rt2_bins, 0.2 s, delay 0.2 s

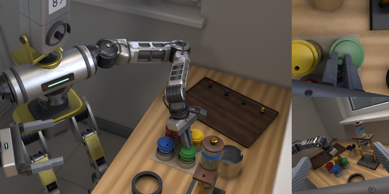R 434 -141 389, 23 97 -7, 96 -24 -14, 110. L 438 323 90, 33 8 -94, 25 -97 0, 10. Base. Camera 1036 -279 1025, -62 43 -65, 57 82 0

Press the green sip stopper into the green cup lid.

0 128 128 128 128 128 128 0 128 128 128 129 127 128 255 128 128 128
